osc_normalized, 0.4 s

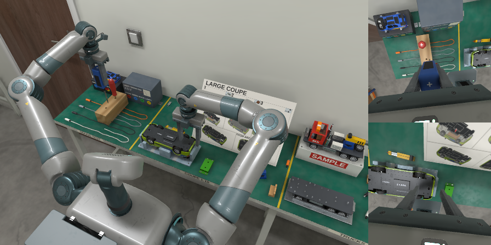R 520 4 909, 0 0 -100, 0 -100 0, 70. L 574 495 1050, 0 0 -100, 0 -100 0, 42. Base. Camera -214 -372 1880, 61 33 -72, 44 -90 -4

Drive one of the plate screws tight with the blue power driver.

[-0.083, -0.572, 0.156, 0.000, 0.000, 0.000, -0.10, -0.097, -0.626, 0.027, 0.000, 0.000, 0.000, 0.50, 0.000, 0.000, 0.000]
